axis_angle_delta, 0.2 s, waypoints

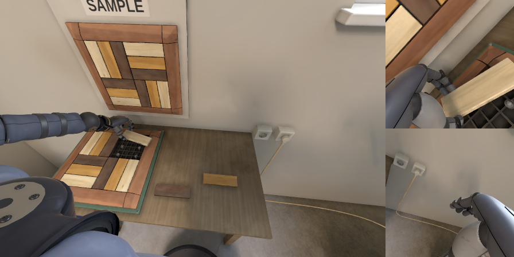R 381 -360 386, 0 0 -100, 100 0 0, 96, tips 15 -12 123, 21 106 124, 4 106 125, -13 107 122, -28 104 102. L 459 540 70, 8 2 -100, -99 -8 -8, 41, tips 15 -19 124, 24 -74 125, 7 -75 125, -10 -43 56, -22 -41 51. Base. Head 24 47. Camera 123 32 655, 62 28 -73, 41 -91 0

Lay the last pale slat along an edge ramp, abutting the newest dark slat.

right position: 0.0 0.0 0.0
left position: -0.5 1.6 0.1; rotation: 0.02 -0.05 1.00 9.0; gripper: 2.6; thumb: 0.2 -2.9 -0.8; index: -0.2 1.6 -0.3; middle: -0.1 1.5 -0.4; ring: 0.0 0.0 0.0; little: 0.1 0.1 0.1
base: 0.0 0.0 0.0
